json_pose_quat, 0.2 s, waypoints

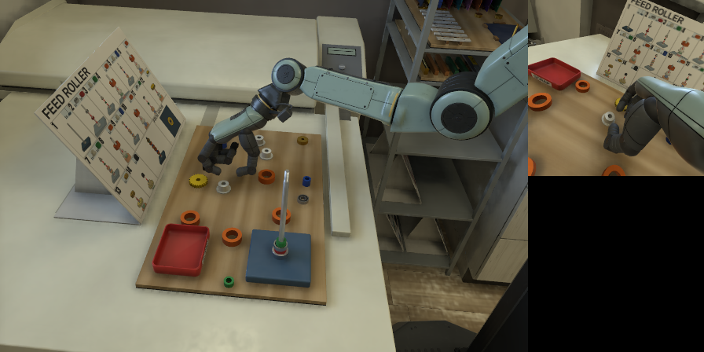R 676 -220 44, 6 27 -96, 100 -9 3, 18, tips 22 30 129, 23 82 131, 7 52 89, -13 49 79. Base. Camera 660 532 663, -7 -77 -64, -100 6 3
{"arm": {"position": [0.676, -0.220, 0.044], "rotation": [0.083, -0.729, -0.669, -0.114], "gripper": 0.018, "thumb": [0.022, 0.030, 0.129], "index": [0.023, 0.082, 0.131], "middle": [0.007, 0.052, 0.089], "ring": [-0.013, 0.049, 0.079]}, "base": [0.000, 0.000, 0.000]}

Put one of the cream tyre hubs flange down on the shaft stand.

{"arm": {"position": [0.687, -0.211, 0.036], "rotation": [0.082, -0.730, -0.669, -0.114], "thumb": [0.023, 0.030, 0.129], "middle": [0.008, 0.052, 0.089], "ring": [-0.013, 0.049, 0.080]}, "base": [0.000, 0.000, 0.001]}
